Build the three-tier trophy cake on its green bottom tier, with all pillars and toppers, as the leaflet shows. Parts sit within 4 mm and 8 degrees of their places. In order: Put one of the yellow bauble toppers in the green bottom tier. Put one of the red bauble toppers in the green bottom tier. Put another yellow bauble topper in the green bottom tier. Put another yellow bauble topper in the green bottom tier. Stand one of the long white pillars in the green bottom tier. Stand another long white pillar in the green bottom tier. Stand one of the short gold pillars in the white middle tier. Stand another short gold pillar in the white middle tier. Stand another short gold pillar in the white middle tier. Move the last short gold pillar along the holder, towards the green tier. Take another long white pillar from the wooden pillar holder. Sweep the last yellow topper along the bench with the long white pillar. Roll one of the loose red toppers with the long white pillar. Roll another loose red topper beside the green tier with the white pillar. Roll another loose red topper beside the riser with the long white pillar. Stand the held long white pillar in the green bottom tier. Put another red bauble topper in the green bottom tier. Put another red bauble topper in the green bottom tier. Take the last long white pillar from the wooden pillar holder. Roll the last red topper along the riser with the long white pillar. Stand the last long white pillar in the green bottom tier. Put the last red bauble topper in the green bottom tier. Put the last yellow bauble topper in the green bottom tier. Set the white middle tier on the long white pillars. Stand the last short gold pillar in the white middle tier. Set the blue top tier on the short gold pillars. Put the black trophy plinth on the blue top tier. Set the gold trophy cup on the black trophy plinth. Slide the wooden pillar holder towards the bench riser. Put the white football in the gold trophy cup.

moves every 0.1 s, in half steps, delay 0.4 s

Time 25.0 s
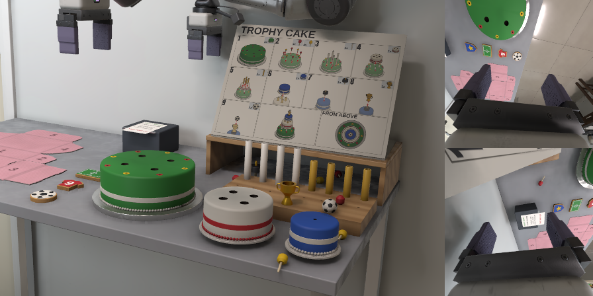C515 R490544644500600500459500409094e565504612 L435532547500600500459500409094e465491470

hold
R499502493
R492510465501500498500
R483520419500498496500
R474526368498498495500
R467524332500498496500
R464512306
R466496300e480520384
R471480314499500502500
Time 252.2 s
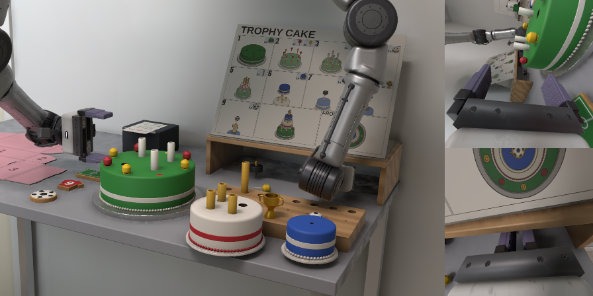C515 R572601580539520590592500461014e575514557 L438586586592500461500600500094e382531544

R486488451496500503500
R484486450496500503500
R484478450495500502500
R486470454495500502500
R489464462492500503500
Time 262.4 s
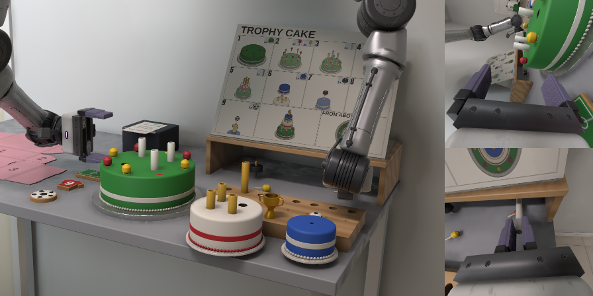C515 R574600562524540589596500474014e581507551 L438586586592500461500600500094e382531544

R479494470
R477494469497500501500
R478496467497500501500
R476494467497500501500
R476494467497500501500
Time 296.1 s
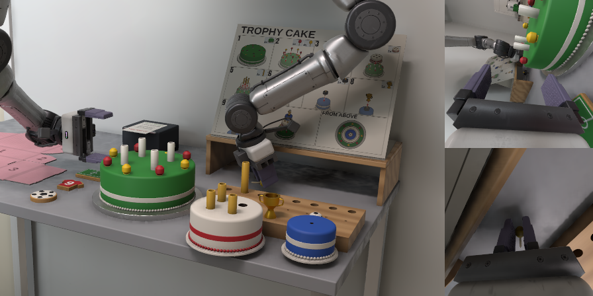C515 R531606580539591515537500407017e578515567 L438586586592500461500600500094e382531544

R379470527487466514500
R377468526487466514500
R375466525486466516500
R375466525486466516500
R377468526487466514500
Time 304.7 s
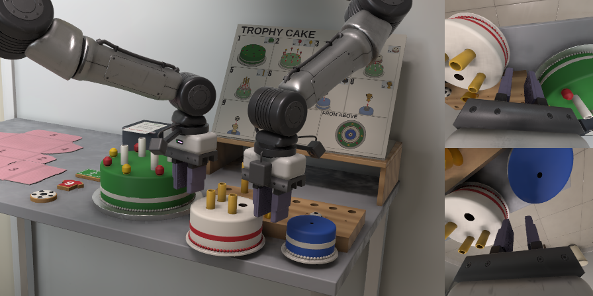C515 R525593488500600500576500435025e574506540 L488593520500600500425500566025e419514491

R497542501 L501542498
R496526505 L504524495
R493512506 L507510494
R493502506 L508504493
R495500506
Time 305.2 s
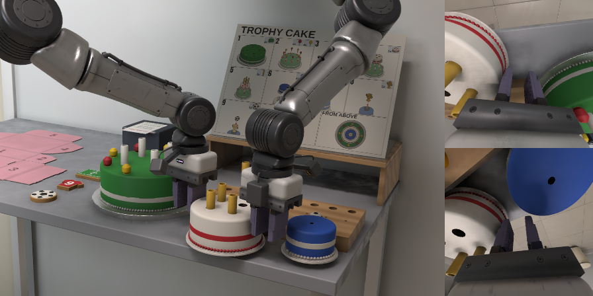C515 R524603489500600500575500434025e569510540 L489603520500600500425500566025e422517496

hold
R496500505
L504500495502500501500
hold
hold
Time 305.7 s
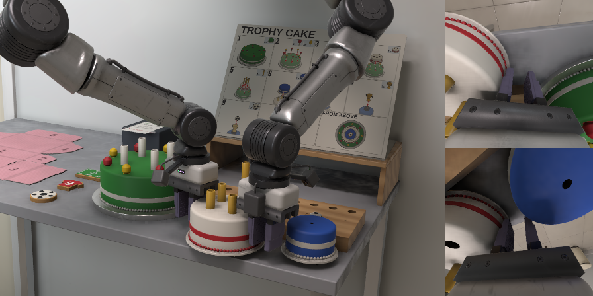C515 R524607490500600500575500434023e566512540 L489607520500600500424500566023e423518497

R496484505 L504484495
R496466505 L504466495e491492487
R496448503 L507446494e486486478
R494436504 L507434494e487480472
R494432504 L505428494e490478471
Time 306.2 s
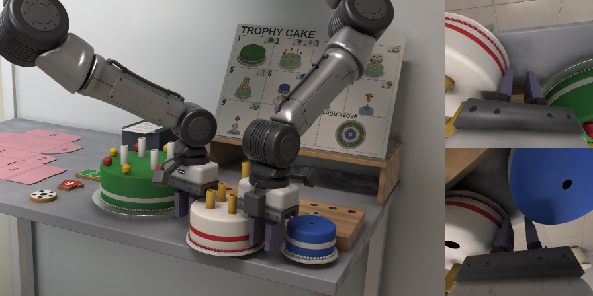C515 R524606490500600500575500434023e566512540 L489607520500600500424500566023e424518497

R495430502 L505426494
R494430504e529478505 L505428494
R494428504 L504428495
R489430510 L500428500
R483434516 L495432506
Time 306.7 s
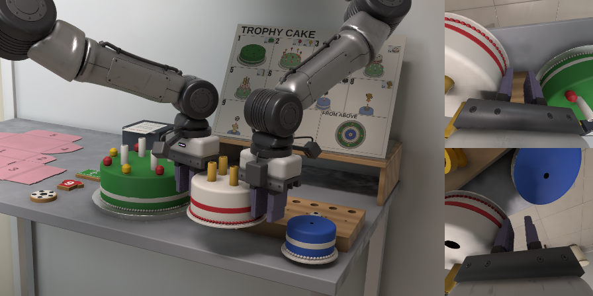C515 R524592490500600500575499434023e574506540 L489592520500600500424499566023e420514492

R474446532 L483444521500498500500
R465462545502498501500 L475460535
R456478556 L465476545
R452490559499498502500 L462488548500498500500
R453498562 L461496550
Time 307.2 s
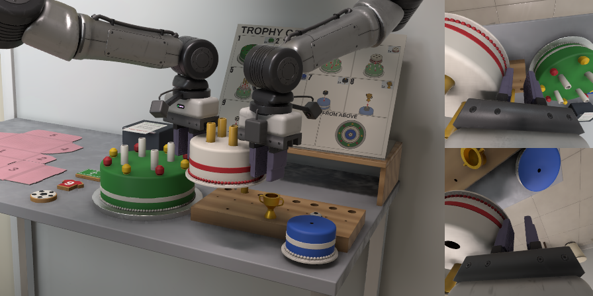C515 R522574492500600499576499434023e581500541 L488575521500600500424500565023e418509485

R453500562 L462498548e475518519
R453498562502498501500 L459498549501498498500e475520521
R451498561 L459496549
R451498561 L461496550500498500500
R454498560499498502500e477530520 L463496549
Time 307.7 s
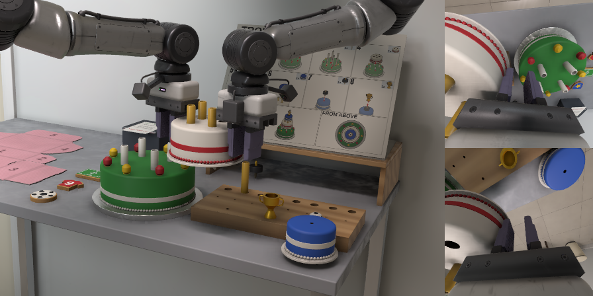C515 R512571505500600499577499436023e581502544 L477571534499600500423499564023e413511487

R453498562 L462498548
R453498562 L461498550500498500500
R451498561500500500500 L461498550
R453498562500498500500 L462498548
R453498562 L461496550498498499500
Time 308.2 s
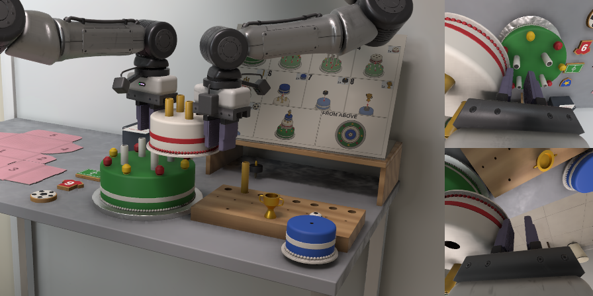C515 R501571520500600500578500437023e577508547 L466571548500600500422499563023e407516492

R451498561502498501500 L461496550
R454498560 L462498548500498500500
R455498558 L463500546
R464502547 L473502534
R476506533 L485506522
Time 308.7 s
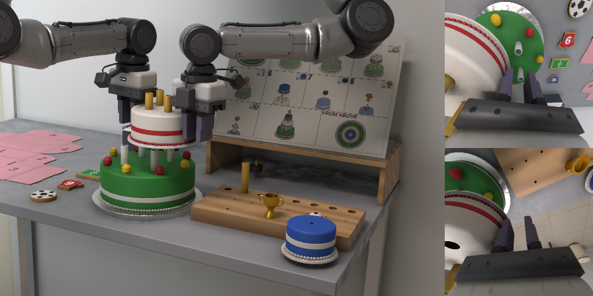C515 R490571535500600499579499438023e570516551 L454571563500600500421500561023e402520499

R486506516499498502500 L497506507
hold
hold
R496496505
hold
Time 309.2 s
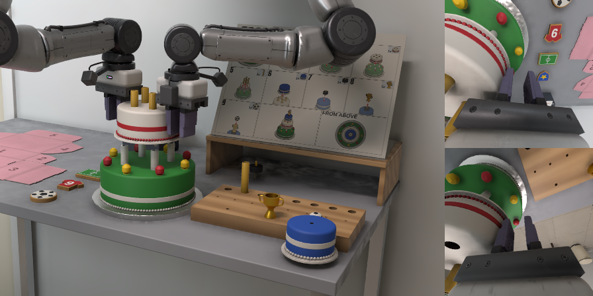C515 R482572545500600500579499439023e563521555 L446572573499600500420499561023e398524506

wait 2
R496502505 L505502494
R496508505 L505508494
R496510505 L504510495
R496508505 L504508495
R496508505 L504506495
R494506504 L504506495
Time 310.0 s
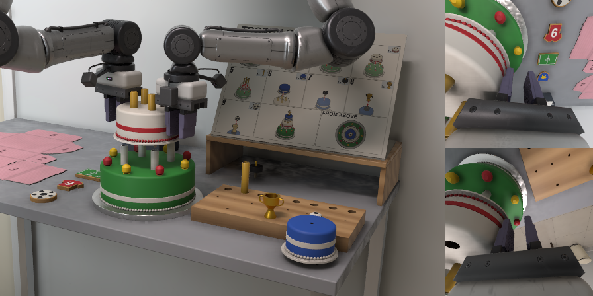C515 R482573545500600499580500440023e563522556 L446573573499600500420499561023e398524507

hold
hold
R496498505
hold
hold
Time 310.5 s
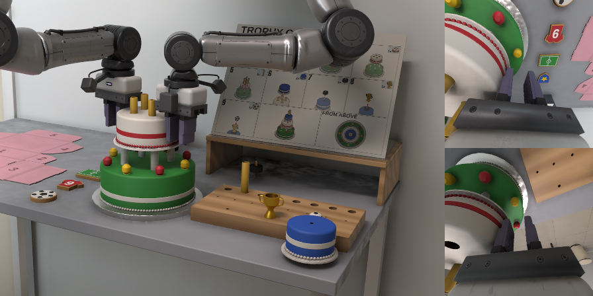C515 R482576545500600499580500440023e563522556 L446576573499600500421499561023e398524507

hold
R496502505 L507502494
R496506503 L504506495
R500504500 L501504498
R504500497 L497500501
R507498494 L494498504
R507498494 L493498506
R504500495
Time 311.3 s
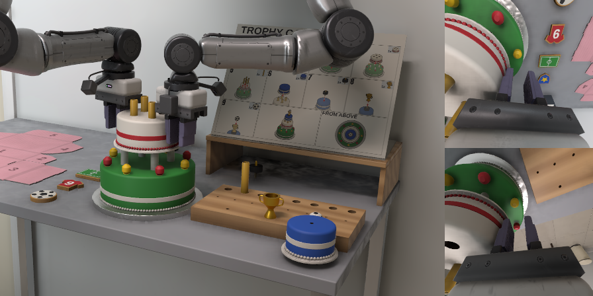C515 R482577545500600499580500440023e563522557 L446577573499600500420499561023e398524507

R503500499
hold
hold
hold
R500492500e499492502 L498492499e492490503
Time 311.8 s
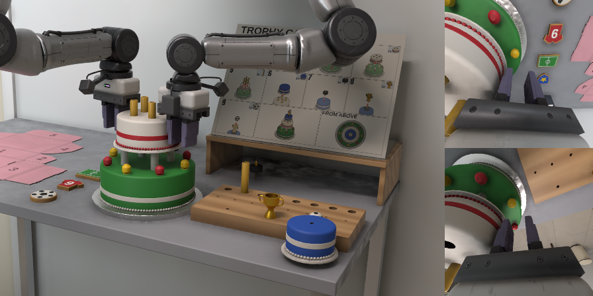C515 R483577544500600500580500440025e564521556 L445577574500600500421500561025e397525508

R500476500e499478502 L500476500e494476504
R500460500e499464502 L500460500e497462501
R500450500e500458500 L502450501e501458498
R500448500e501456498 L500448500e501456498
R500452500e499456497 L500452500e501456498
R500458500e500456500 L500456500e498456499
R500460500e500458500 L500460500e498456499
